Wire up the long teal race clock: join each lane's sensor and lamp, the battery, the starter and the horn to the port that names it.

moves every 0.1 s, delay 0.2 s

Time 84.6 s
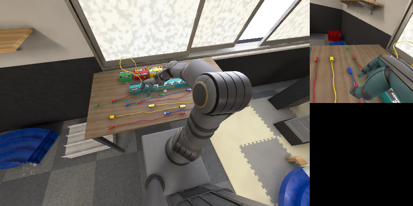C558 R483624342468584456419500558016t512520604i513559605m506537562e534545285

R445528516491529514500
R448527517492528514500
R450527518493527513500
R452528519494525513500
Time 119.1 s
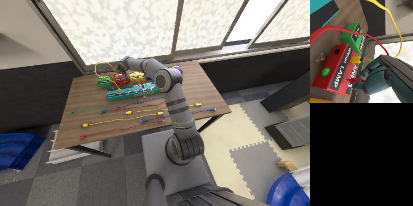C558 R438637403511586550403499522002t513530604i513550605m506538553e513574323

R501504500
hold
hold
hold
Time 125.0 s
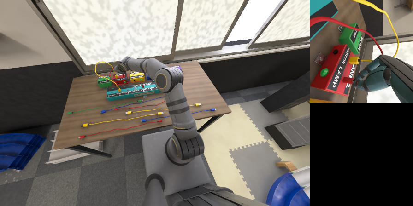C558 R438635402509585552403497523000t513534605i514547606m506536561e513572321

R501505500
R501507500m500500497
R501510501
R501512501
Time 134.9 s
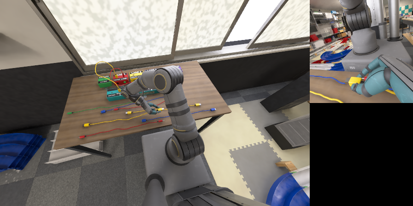C558 R506642326583553515517500402005t513526605i513550606m505538554e511568317

R483489496499520520500
R480489496500523523500
R479489498501524525500t501511497i501490497
R479490500503525525500t502512497i502488496m500500499
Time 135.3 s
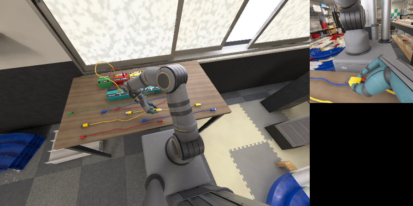C558 R502640325576565503503500400005t513526604i513550606m505538554e515565316

R479490502504525525500t502514496i502487495
R479491504506525524500t502515495i503485494
R478491506508524523500t501517494i503484493
R477491510510525522500t501518494i503483493
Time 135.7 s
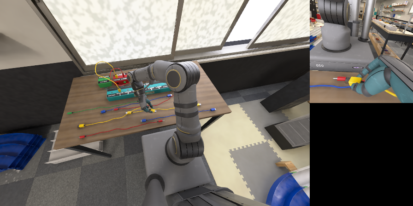C558 R493638324553584486474500403005t514527605i513550606m505538553e522559312

R476491513512525522500
R475492517513525522500
R474493520514524521500
R472493524516524519500
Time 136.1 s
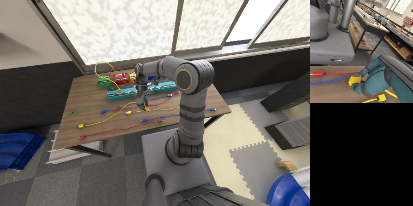C558 R484635326524596485448500415005t513527605i514550606m505538553e528554305

R471493527517525518500
R470493530519525516500
R470493533520525515500
R469493536521524514500
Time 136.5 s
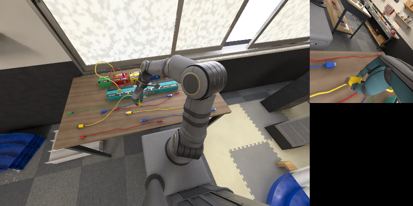C558 R474633334499600499426499433005t513527605i514550606m505538553e531550298

R468494537521524512500t503518494
R470495537520522510500
R471497536519521508500
R475500534517517506500
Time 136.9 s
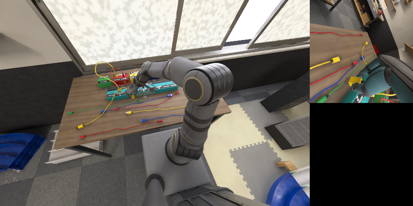C558 R463631347486596525410499457005t513527605i514550606m505538553e530548293

R479504531514514504500
R485508527509509503500
R489512524506505502500
R493513520503502501500
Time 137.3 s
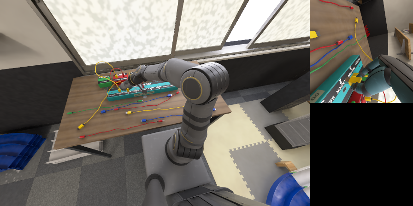C558 R454630360487588546403498477005t514527605i514550606m505538553e529549295

R495513516
R497508510t503516495i501485495
Rt502511497i500490497
Rt502508498i500492498
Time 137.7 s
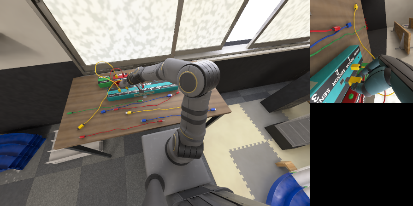C558 R451634367488585551402498481005t514527605i514550606m505538553e529552303

Ri501491497
hold
Rt500508498m500500501
hold
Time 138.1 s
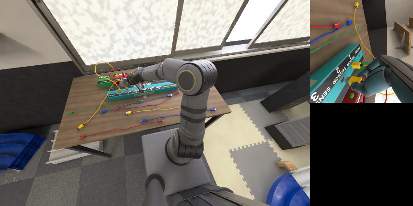C558 R451635368488585551402498481005t515527605i513551606m505538553e528553304

hold
R501501500501496499500
R501502500503491497500
R501502500503490497500
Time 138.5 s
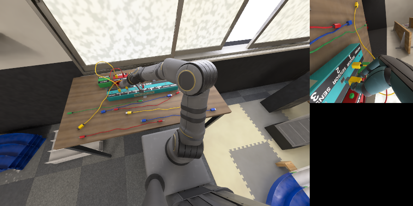C558 R451635368488585551402498481005t515526605i513550606m505538553e529553304

R501501501
hold
hold
Rt499509497
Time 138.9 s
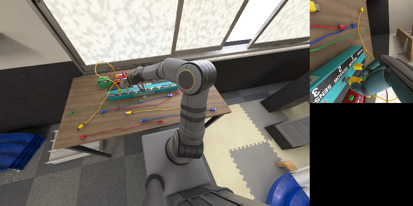C558 R451636368486584552404501472005t515526605i513550606m505538553e529554305

hold
R500501500500501499500
R499503500499501498500
R499504500
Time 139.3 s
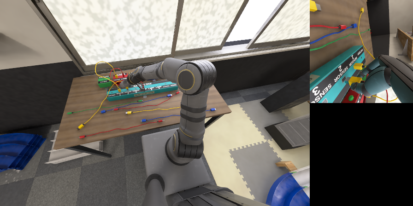C558 R451636368486584552404501472005t514527605i513550606m505538553e529554305

R500505500
R501505500
R501505500
hold
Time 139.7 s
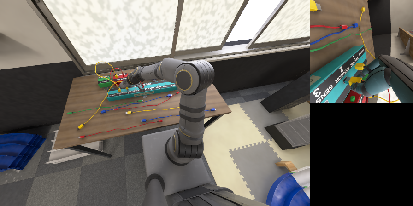C558 R451637368488585552404503473005t514527604i513550606m505538553e527554306

hold
Rt501510497i502489496
Rt501512497i502487496
Rt501513496i502486495m500500499
